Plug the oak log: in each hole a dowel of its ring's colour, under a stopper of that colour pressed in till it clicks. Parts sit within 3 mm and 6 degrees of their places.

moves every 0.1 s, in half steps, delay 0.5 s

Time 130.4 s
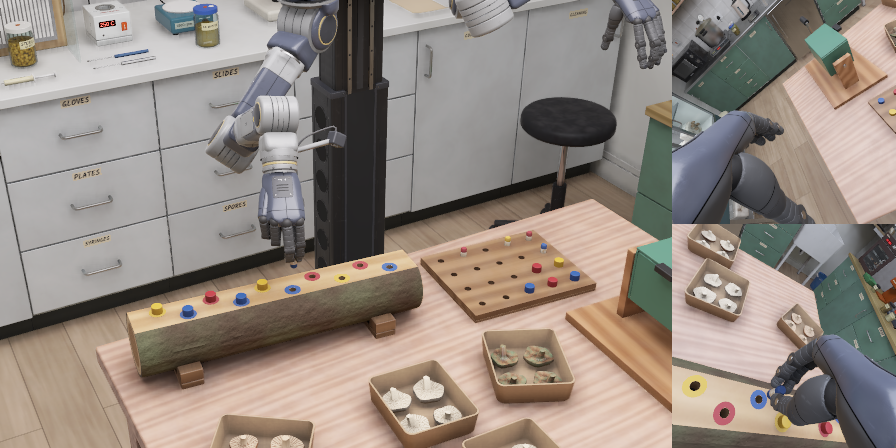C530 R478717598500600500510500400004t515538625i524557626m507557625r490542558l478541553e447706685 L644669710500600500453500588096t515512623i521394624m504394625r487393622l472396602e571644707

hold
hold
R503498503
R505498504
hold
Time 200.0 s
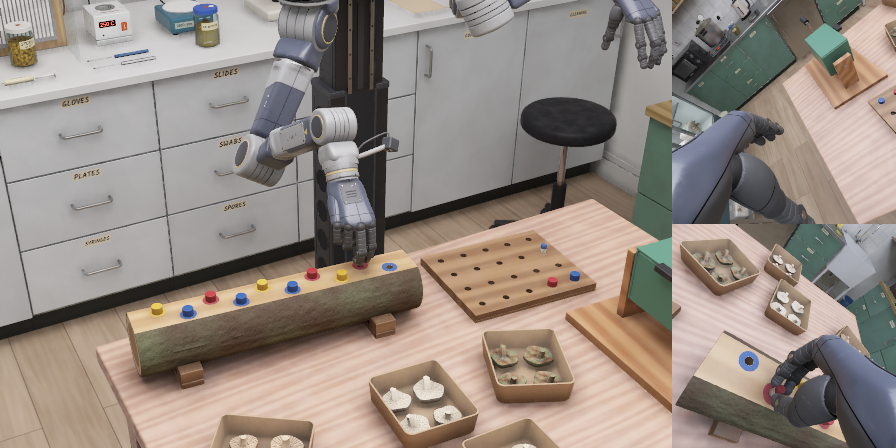C530 R509730618500600500529500404003t515538624i524558625m506556625r490542557l478541552e459720694 L644669710500600500453500588096t515512623i521394624m504394625r487393622l472396602e571644707

R500498503t501498500i500502500m500502500
R500492503t500498500i500503500m500503500
R503476503t500498500
R512462505t500496500i500504500m500504500r500500502l500500501
R542462510t501493500i500505500m500506500r500498503l500498503
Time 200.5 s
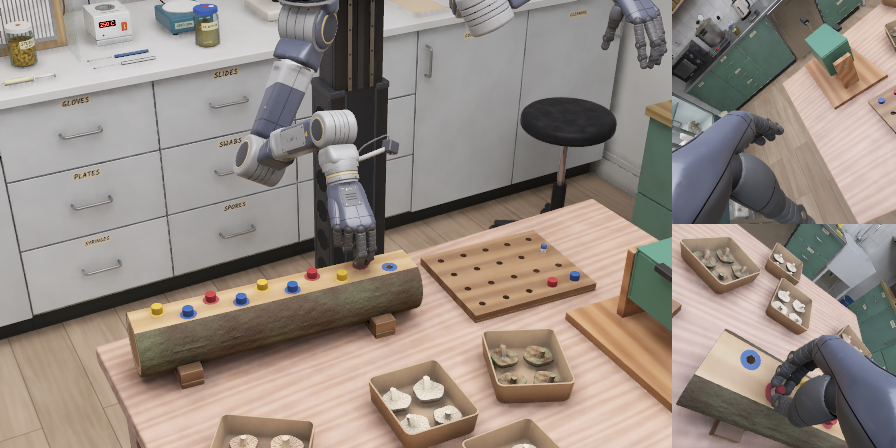C530 R509732618500600500529500404005t514537624i524558625m506556625r490542557l478541552e459721695 L644669710500600500453500588096t515512623i521394624m504394625r487393622l472396602e571644707

R574470516500496500500r500497504l500499503
R594482520500492500500r500498504l501498503
R601492521500490500500r500499503l501499503e540480460
R604498520500486500500r500500502l501499503e540478463
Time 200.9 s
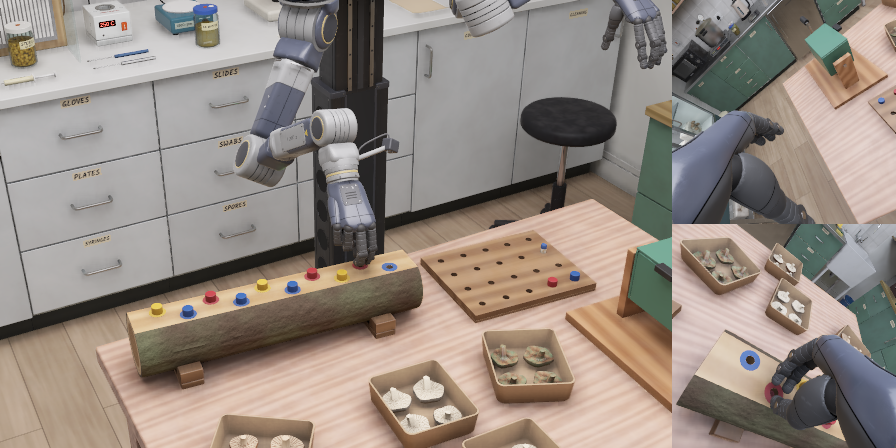C530 R509728618500600500529500404010t514535624i524561625m506560625r490542557l478541553e459719692 L644669710500600500453500588096t515512623i521394624m504394625r487393622l472396602e571644707

R604500520500484500500m501501500r500500502e546480465
R604500523498482499500r500500502l500500502e550482469
R604502523498480499500
R602506522500478500500r500501501
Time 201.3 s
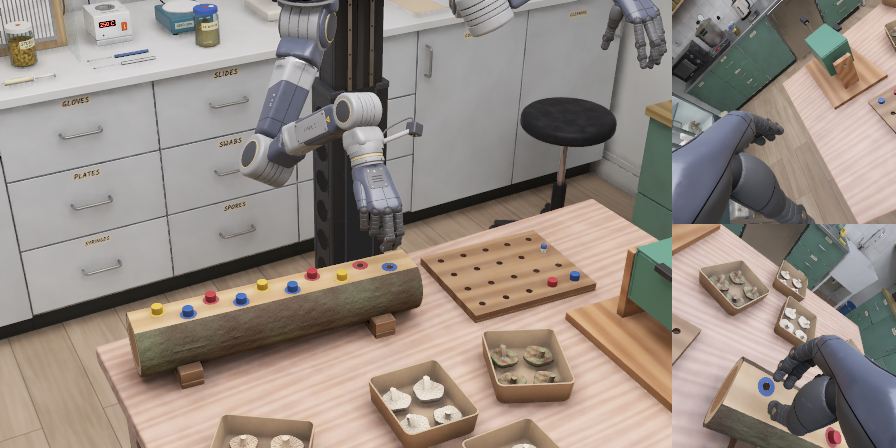C530 R526723621500600500533500405021t515529624i524565625m506565625r490540562l478539556e466715683 L644669710500600500453500588096t515512623i521394624m504394625r487393622l472396602e571644707

R601508521500478500500r500501501
R601510521498478499500
R601514521498478499500e557476486
R601520521498480499500e559476490
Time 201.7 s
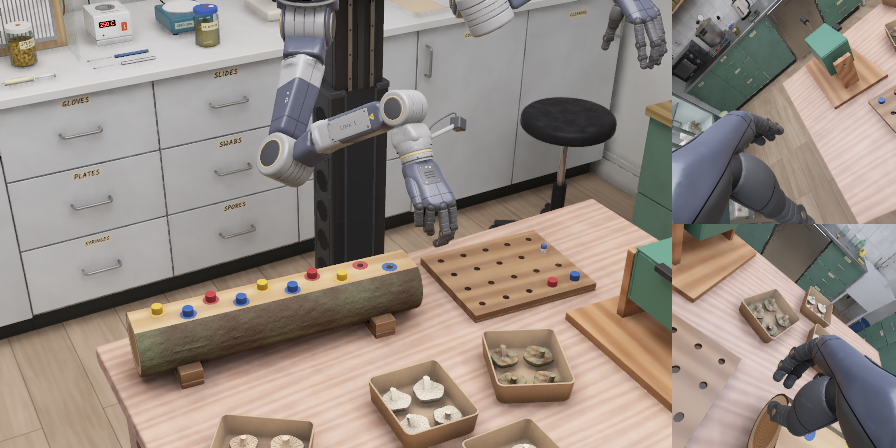C530 R549723625500600500544500410022t515528624i524566625m507566625r490539565l479539559e477710676 L644669710500600500453500588096t515512623i521394624m504394625r487393622l472396602e571644707

R598526521498484499500e564480497
R594536520500486497500e563484504
R586546516500488497500
R568560513500492500500
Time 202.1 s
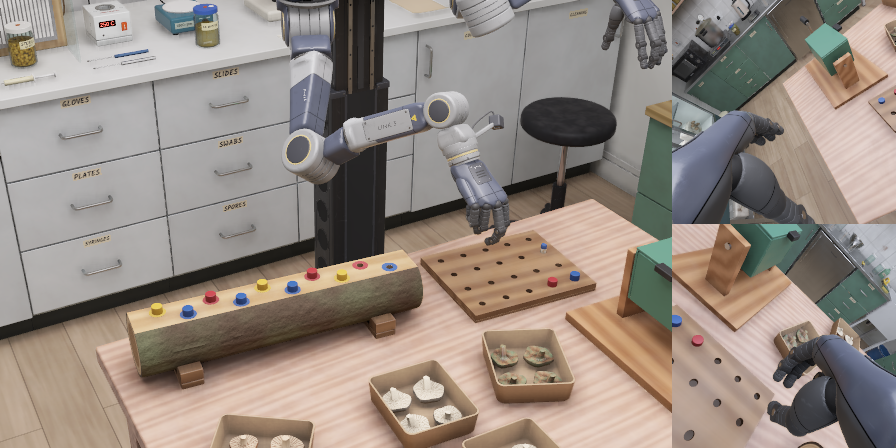C530 R572726629499600500559501419022t515528624i524566625m507566625r490540566l479539560e490705672 L645669710500600500453500588096t515512623i521394624m504394625r487393622l472396602e571644707

R546566511498496499500
R523556507498498499500
R506540502
R497520500
